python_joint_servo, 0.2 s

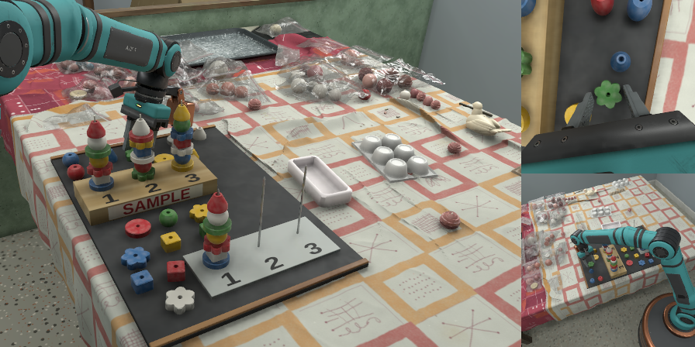R joints -55 23 90 7 85 20, 457 612 28, -29 -19 -94, -54 84 0, 54. Camera 337 -487 636, 31 80 -52, 94 -33 7
arm.servo_j([-0.957, 0.401, 1.577, 0.130, 1.486, 0.358])
arm.gripper.move(0.054)

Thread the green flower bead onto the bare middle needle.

arm.servo_j([-0.957, 0.404, 1.583, 0.130, 1.476, 0.357])
